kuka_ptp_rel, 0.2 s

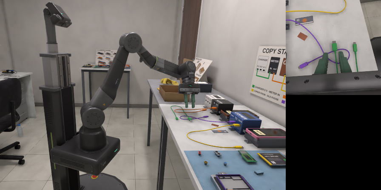R joints -41 35 74 -32 85 118, 549 200 71, 19 -52 -83, -94 -34 0, 25. Torso joints 277. Base. Camera 596 -755 382, -31 91 -27, 94 33 4

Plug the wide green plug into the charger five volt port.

PTP_REL {A1 1.43, A2 -0.05, A3 3.81, A4 -1.08, A5 -4.65, A6 -0.53}
